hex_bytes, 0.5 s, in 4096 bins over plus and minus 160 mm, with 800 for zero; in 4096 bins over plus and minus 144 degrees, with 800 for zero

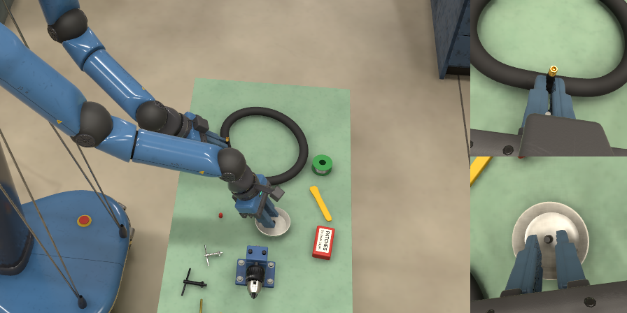R 118 1569 1078, 45 89 -3, -30 12 -95, 20. L -4 1566 1305, 75 64 14, 18 0 -98, 8. Base. Camera 1599, 2 78 63, 100 -2 0

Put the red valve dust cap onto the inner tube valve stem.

72A7FC56D7E278F7F9AF3800800800800800800FFE800800800
